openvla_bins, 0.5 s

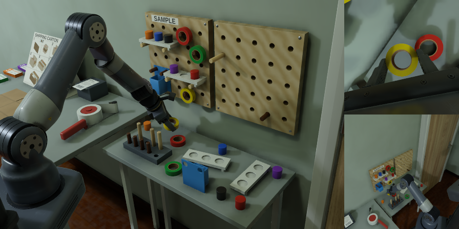R -6 34 1433, 49 56 67, 24 64 -72, 63. Camera 793, -8 -87 -48

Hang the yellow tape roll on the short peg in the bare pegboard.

187 125 66 196 150 140 122
